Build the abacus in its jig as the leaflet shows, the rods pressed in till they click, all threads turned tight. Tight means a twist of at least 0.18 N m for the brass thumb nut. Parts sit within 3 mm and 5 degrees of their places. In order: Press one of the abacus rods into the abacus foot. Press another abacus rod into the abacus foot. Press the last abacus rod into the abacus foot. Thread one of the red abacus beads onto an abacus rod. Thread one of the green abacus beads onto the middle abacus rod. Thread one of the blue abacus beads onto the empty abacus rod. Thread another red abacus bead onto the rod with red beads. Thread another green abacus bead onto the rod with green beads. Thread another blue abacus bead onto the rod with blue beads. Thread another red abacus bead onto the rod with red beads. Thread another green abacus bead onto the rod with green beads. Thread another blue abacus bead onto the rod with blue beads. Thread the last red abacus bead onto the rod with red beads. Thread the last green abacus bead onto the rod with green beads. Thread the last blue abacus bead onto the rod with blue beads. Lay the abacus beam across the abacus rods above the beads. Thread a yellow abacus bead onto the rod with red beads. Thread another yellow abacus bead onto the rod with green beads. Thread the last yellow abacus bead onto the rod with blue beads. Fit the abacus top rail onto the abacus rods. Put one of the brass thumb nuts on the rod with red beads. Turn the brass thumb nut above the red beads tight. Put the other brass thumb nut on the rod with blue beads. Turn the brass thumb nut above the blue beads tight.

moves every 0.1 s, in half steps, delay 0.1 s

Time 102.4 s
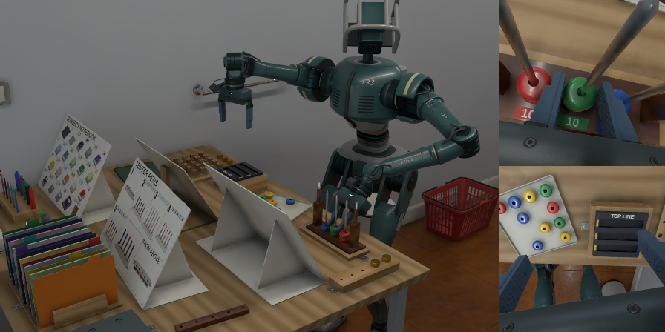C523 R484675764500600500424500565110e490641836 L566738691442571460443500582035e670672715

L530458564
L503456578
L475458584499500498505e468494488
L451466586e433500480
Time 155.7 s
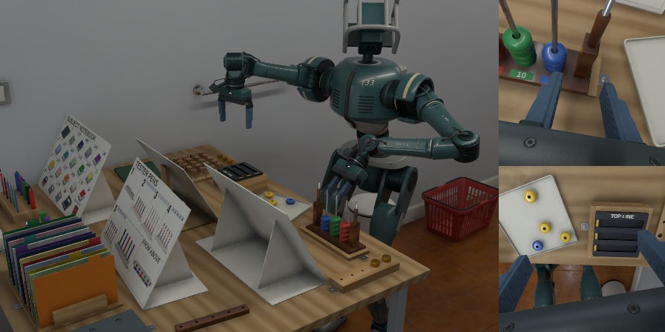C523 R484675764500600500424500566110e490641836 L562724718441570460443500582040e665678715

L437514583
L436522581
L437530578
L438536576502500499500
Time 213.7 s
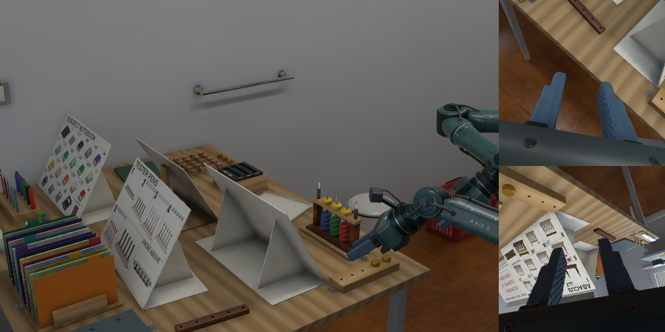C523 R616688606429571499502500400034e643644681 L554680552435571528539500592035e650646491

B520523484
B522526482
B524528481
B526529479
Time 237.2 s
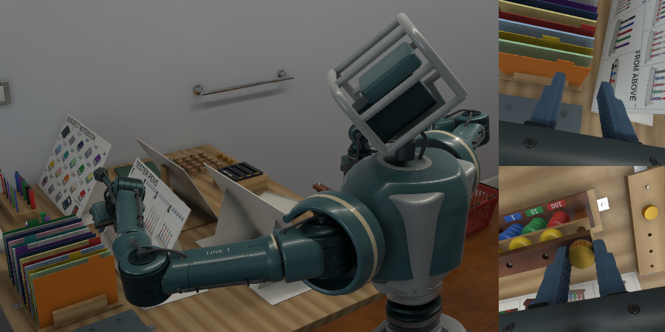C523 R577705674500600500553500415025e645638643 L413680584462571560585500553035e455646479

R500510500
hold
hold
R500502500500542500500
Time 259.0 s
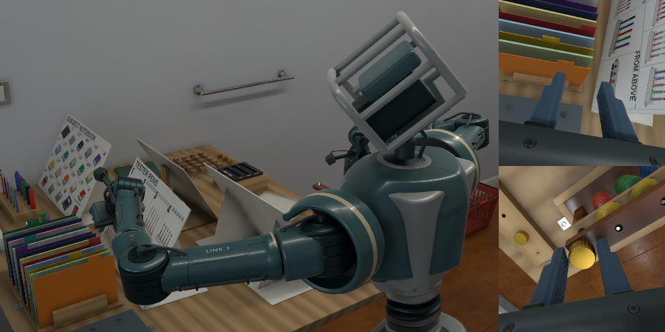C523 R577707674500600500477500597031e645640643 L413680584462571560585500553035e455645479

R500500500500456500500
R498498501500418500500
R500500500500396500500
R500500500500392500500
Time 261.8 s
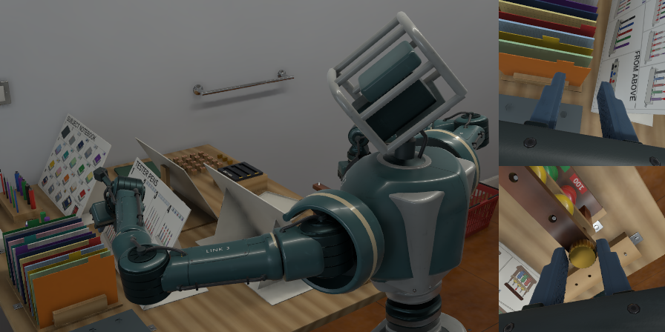C523 R577707674500600500599500514031e645639643 L413680584462571560585500553035e455645479

hold
hold
hold
R500500500500508500500
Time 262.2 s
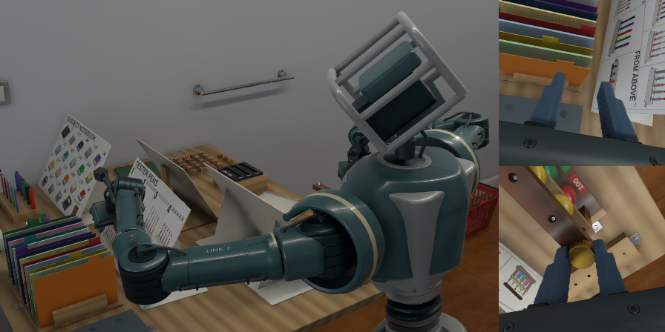C523 R577707674500600500599500514025e645639643 L413680584462571560585500553035e455645479

R500500500500544500500
R500500500500582500500
R500500500500604500500
R500500500500606500500e498494501 Le498500501
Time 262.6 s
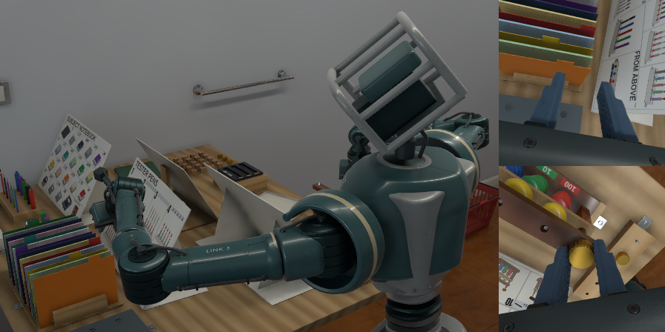C523 R577707674500600500594500466025e645640643 L413680584462571560585500553035e455645479

R500500500500606500500
R500500500500608500500
R500500500499608498500
R500500500499608498500
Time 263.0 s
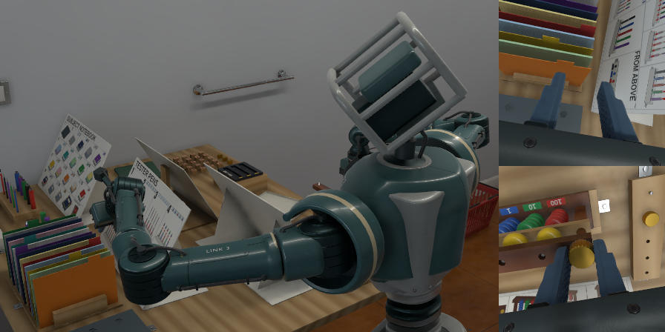C523 R577707674500600500553500415025e645639643 L413680584462571560585500553035e455645479

R500500500500608500500
R500500500502608499500
R500500500500608500500
R500500500500608500500
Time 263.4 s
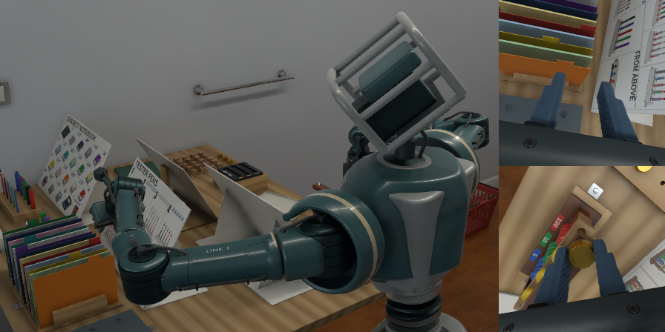C523 R577707674500600500479500402025e645639643 L413680584462571560585500553035e455645479

R499500498500608500500
R499500498499608498500
R499500498499610498500
R499500498500602500500
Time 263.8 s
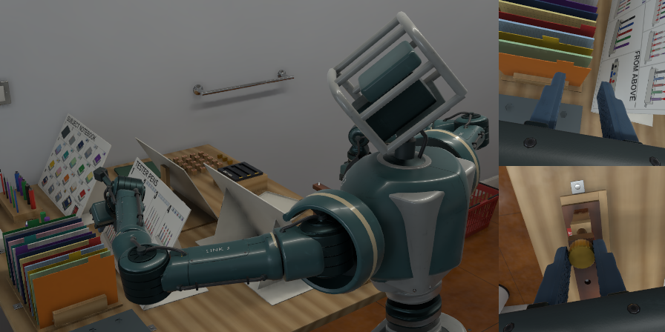C523 R577707674500600500416500445025e645639643 L413680584462571560585500553035e455645479

R500500500500578500500
R500500500500554500500
R499500498500540500500e498492501 Le498500501
R499500498500536500500
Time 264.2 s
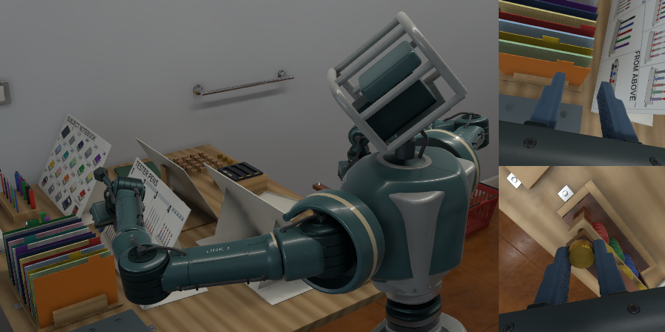C523 R577707674500600500400500494025e645640643 L413680584462571560585500553035e455645479

R500500500500534500500
R500500500500538500500
R500500500500562500500
R500500500500590500500
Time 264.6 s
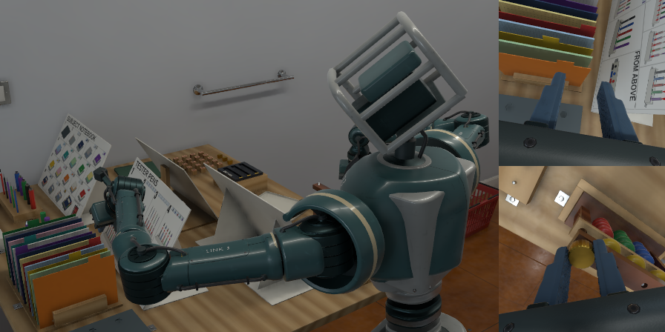C523 R577707674500600500404500528025e645639643 L413680584462571560585500553035e455645479

R500500500500606500500
R499500498500608500500
R499500498499608498500
R500500500499600498500
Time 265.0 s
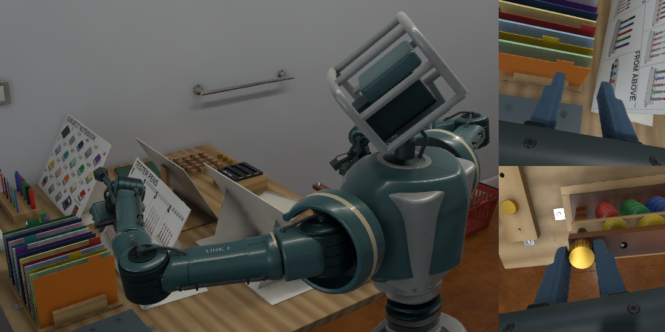C523 R577707674500600501442499581025e645639643 L413680584462571560585500553035e455645479

R500500500500566500500
R500500500500526500500
hold
hold
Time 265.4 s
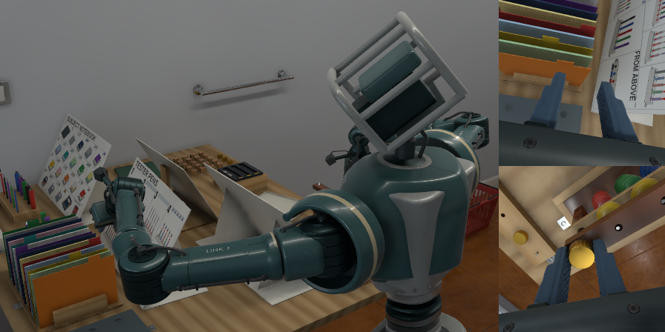C523 R577707674500600500477500597025e645639643 L413680584462571560585500553035e455645479

R497500499500500500506
hold
hold
hold
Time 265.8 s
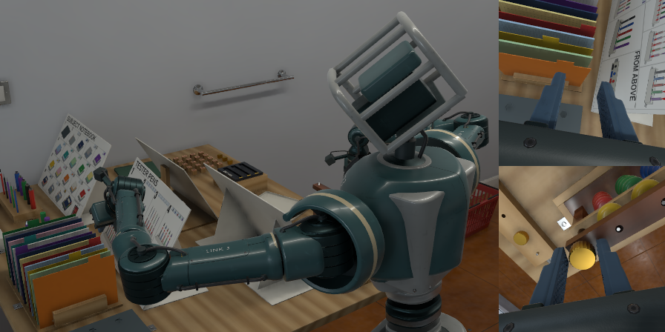C523 R577707674500600500477500597031e644639644 L413680584462571560585500553035e455645479

R503500501500494500500
R503500501498458501500
R500500500498418501500
R500500500500396500500
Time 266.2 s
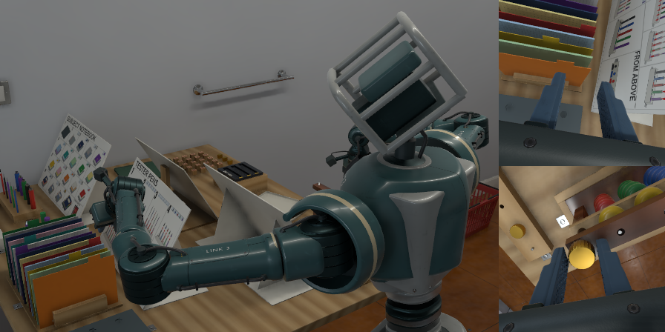C523 R577707674500600500459500591031e645639643 L413680584462571560585500553035e455645479

R500500500501392502500
R500500500501392502500
R500500500500392500500
R500500500500394500500
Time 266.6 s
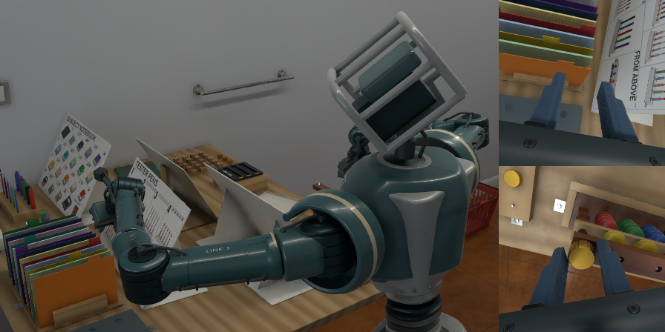C523 R577707674500600500404500527031e645640643 L413680584462571560585500553035e455645479

R500500500500394500500
R500500500500392500500e500492500 Le498500501
R500500500500392500500
R498498501501394502500
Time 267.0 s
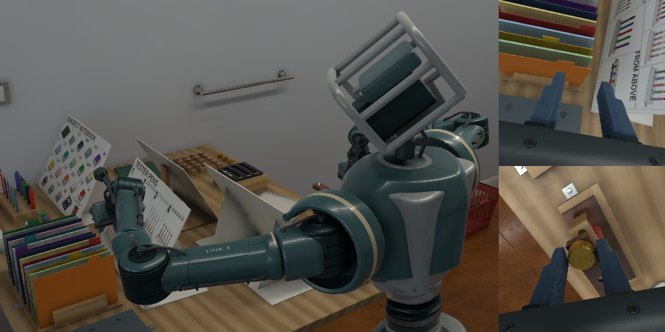C523 R577707674500600500412500453031e644639644 L413680584462571560585500553035e455645479

R500502500500394500500
R500500500500392500500
R500500500498392501500
R500500500498392501500
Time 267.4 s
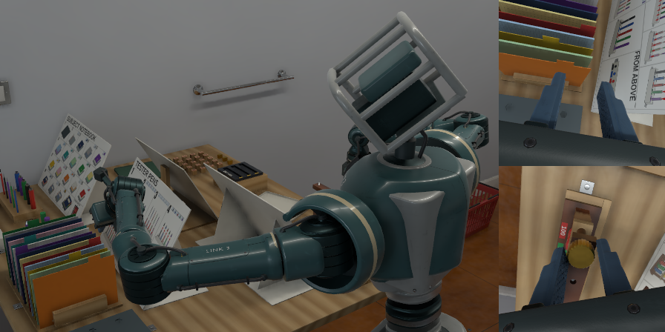C523 R577707674500600500469500405031e645639643 L413680584462571560585500553035e455645479

R502500499500392500500
R500500500500392500500
R500500500500392500500
R500500500500392500500
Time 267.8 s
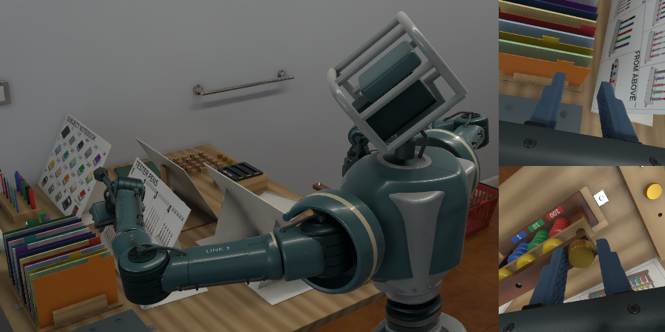C523 R577707674500600500535500406031e645639643 L413680584462571560585500553035e455645479

R500500500500392500500
R500500500498392501500
R500500500498392501500
R500500500500392500500
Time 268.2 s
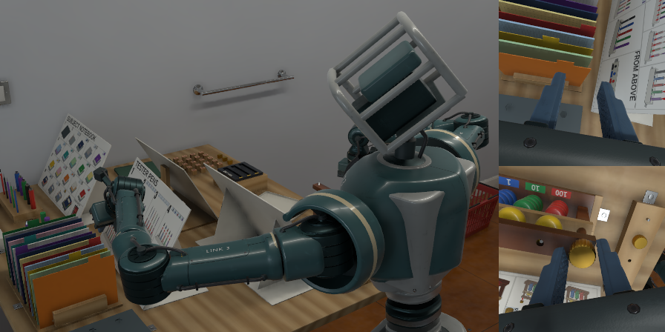C523 R577707674500600500594500466031e645640643 L413680584462571560585500553035e455645479

R500500500500400500500
R500500500500434500500
hold
R500500500500496500500
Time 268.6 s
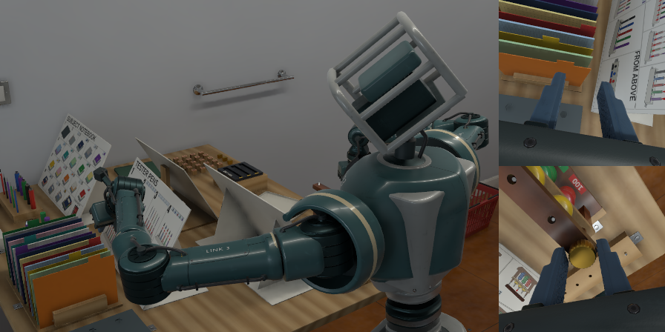C523 R577707674500600500599500513031e645640643 L413680584462571560585500553035e455645479

R500500500500500500469
Re500492500 Le498500501
hold
hold
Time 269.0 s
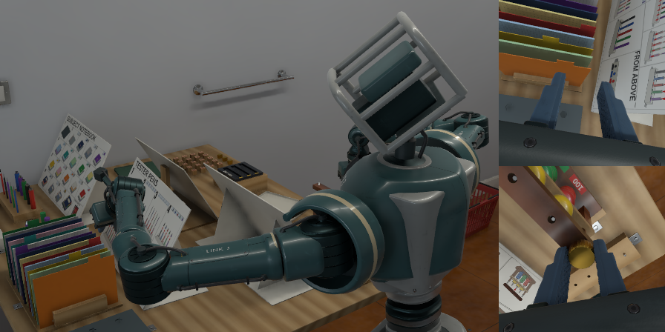C523 R577707674500600500599500513025e645639644 L413680584462571560585500553035e455645479

R500500500500508500500
R500500500500544500500
R500500500500584500500
R500500500500606500500
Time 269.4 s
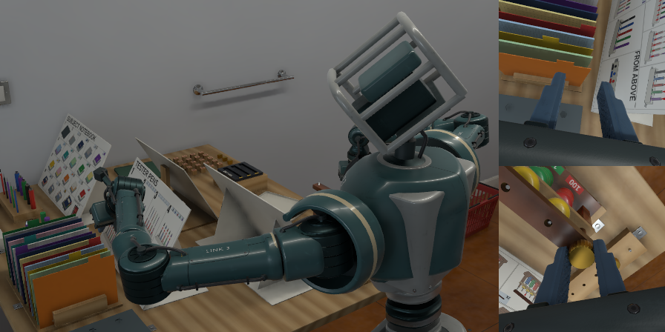C523 R577707674500600500600500493025e645639643 L413680584462571560585500553035e455645479

R500500500500610500500
R500500500500610500500
R500500500500610500500
R500500500500610500500
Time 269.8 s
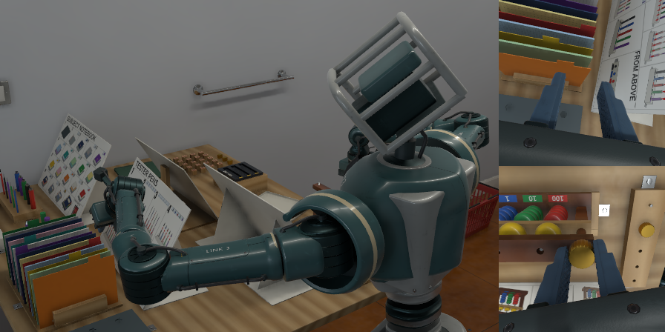C523 R577707674500600500558500419025e645639643 L413680584462571560585500553035e455645479

R500500500500610500500
R500500500499610498500
R500500500499612498500
R499500498499612498500
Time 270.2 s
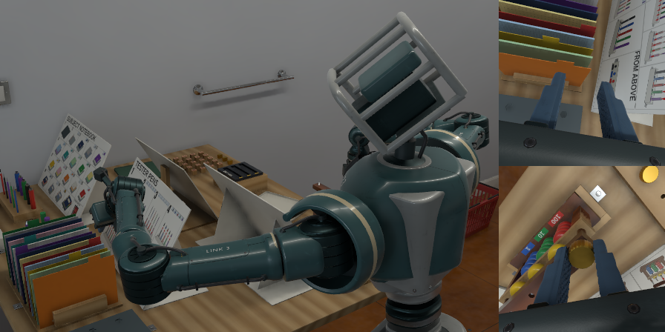C523 R577707674500600500493500400025e645639643 L413680584462571560585500553035e455645479

R499500498502610499500
R500500500502612499500e498494501 Le498500501
R500500500500604500500
R500500500500568500500
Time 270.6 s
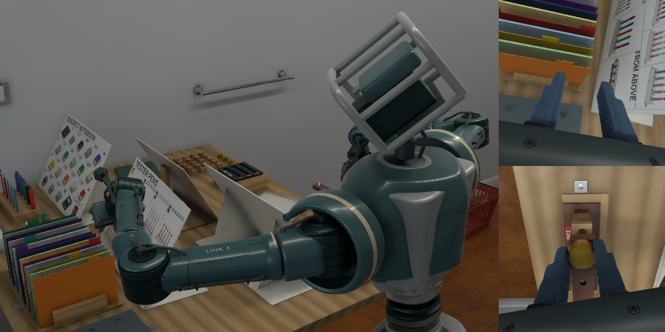C523 R577707674500600500419500442025e645639643 L413680584462571560585500553035e455645479

hold
hold
hold
R500500500500514500500
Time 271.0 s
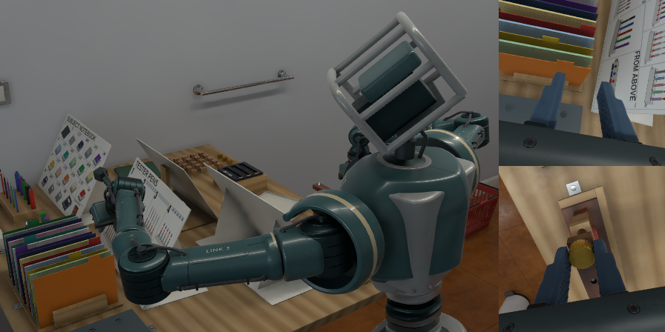C523 R577707674500600500413500451025e645639643 L413680584462571560585500553035e455645479

R500500500500530500500
R500500500500536500500
R499500498500536500500
R499500498500536500500
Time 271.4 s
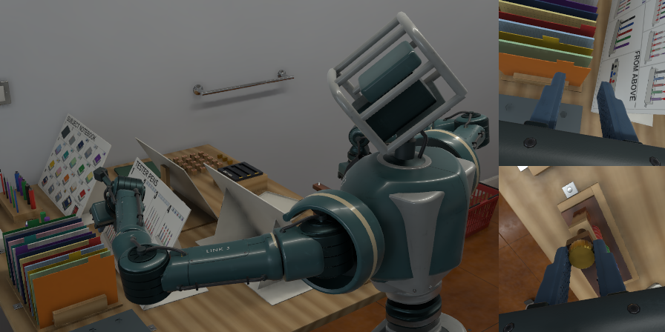C523 R577707674500600500405500469025e645639643 L413680584462571560585500553035e455645479

R499500498499538498500
R500500500500536500500
R500500500500536500500
R500500500500538500500
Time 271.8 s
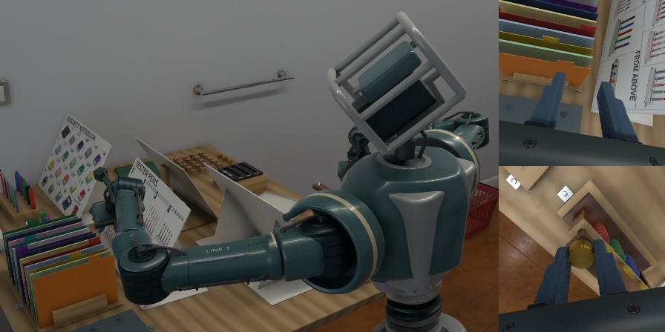C523 R577707674500600500400500495025e645639643 L413680584462571560585500553035e455645479

R499500498500538500500
R499500498500536500500
R500500500500536500500
R500500500500536500500
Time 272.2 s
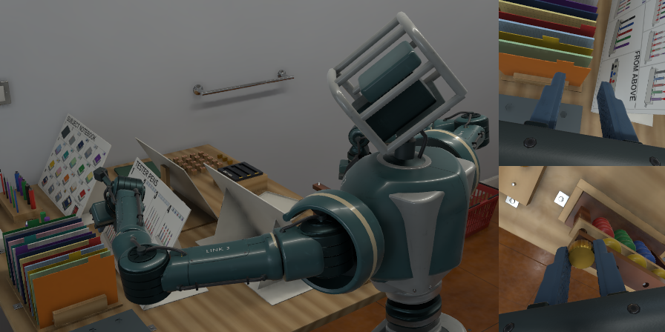C523 R577707674500600501403500525025e645639643 L413680584462571560585500553035e455645479

R500500500500536500500
R500500500500536500500
R500500500500536500500
R499500498499536498500
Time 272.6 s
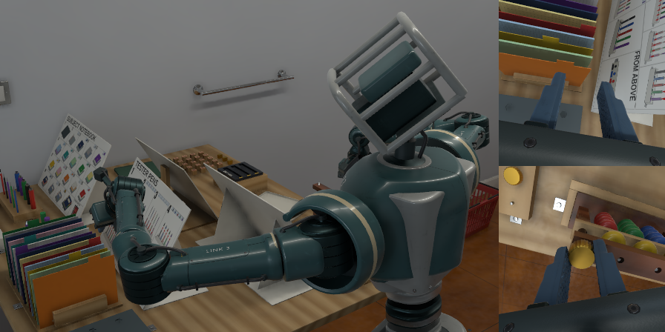C523 R577707674500600500413499549025e645639643 L413680584462571560585500553035e455645479

R499500498499536498500
R500500500500498500500
hold
hold
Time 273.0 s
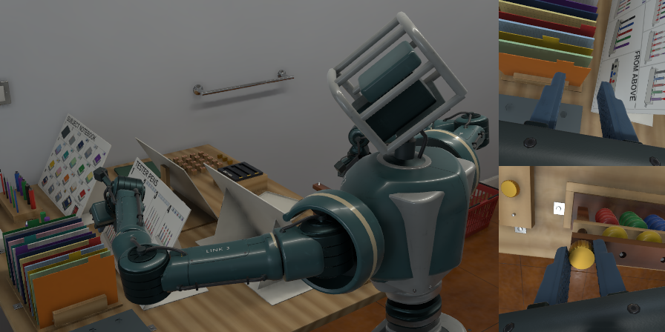C523 R577707674500600500416500555025e645639643 L413680584462571560585500553035e455645479

R500500500500498500500
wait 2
R500502500500506500500
R500504500500516500500
R500506500500524500500
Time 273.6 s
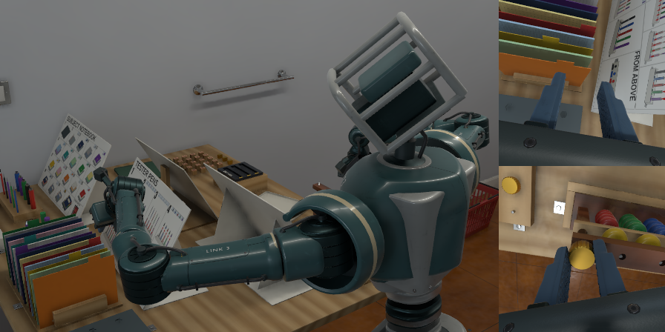C523 R577707674500600500416500555025e645639643 L413680584462571560585500553035e455645479

R501506502500526500500
R501506502500526500500
R500506500500526500500
R500506500500518500500
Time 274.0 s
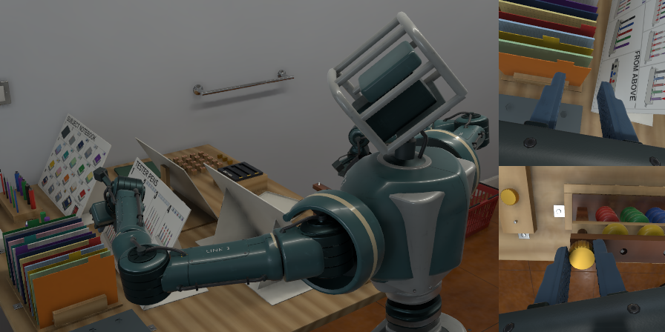C523 R577707674500600500428499569025e645639643 L413680584462570560585500553035e455645479

R500506500500510500500
hold
hold
R500500500500500500500
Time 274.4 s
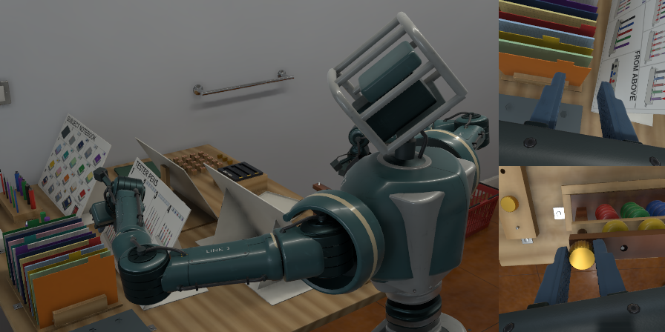C523 R577707674500600501431499573025e645639643 L413680584462571560585500553035e455645479

hold
hold
hold
R500500500500500500513
hold
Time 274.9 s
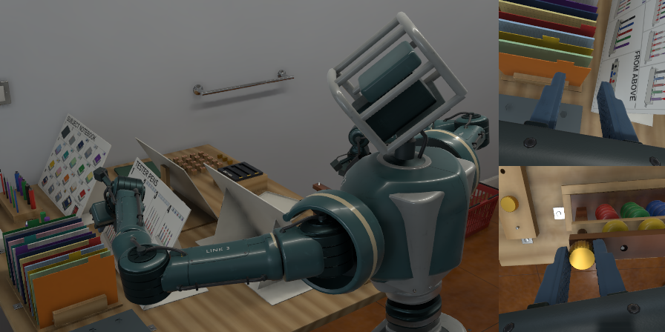C523 R577707674500600501431499573025e645639643 L413680584462571560585500553035e455645479

hold
hold
R500496500
R500480500500502500500
R501464497500500500500
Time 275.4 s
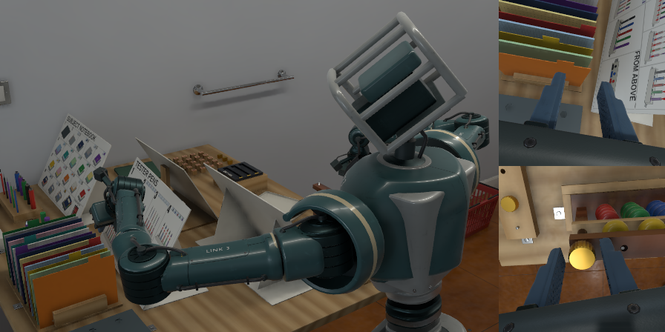C523 R577707674500600501431499573038e645639643 L413680584462571560585500553035e455645479

R505454479500492500500
R510458456500480500500
R515486437500472500500
R519522429500468500500
